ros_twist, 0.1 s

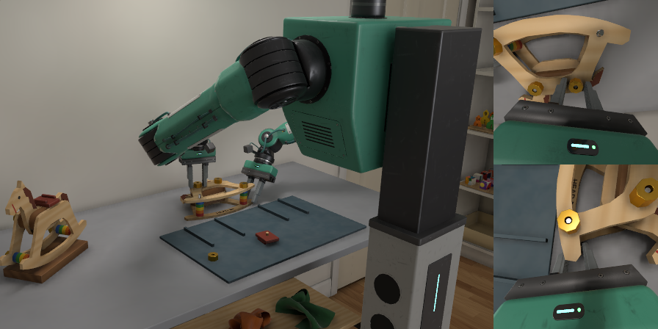R 585 -136 17, -14 53 -83, 97 26 1, 27. L 668 20 80, 0 0 -100, 32 95 0, 35. Base. Camera -684 951 673, 73 -61 -31, -64 -77 2

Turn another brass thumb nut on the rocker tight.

right_twist: {linear: {x: 0.000, y: 0.000, z: 0.000}, angular: {x: 0.00, y: 0.00, z: 0.00}}
right_gripper: {position: 0.027}
left_twist: {linear: {x: 0.000, y: 0.000, z: 0.000}, angular: {x: 0.00, y: 0.01, z: 2.02}}
left_gripper: {position: 0.035}
cmd_vel: {linear: {x: 0.000, y: 0.000}, angular: {z: 0.00}}
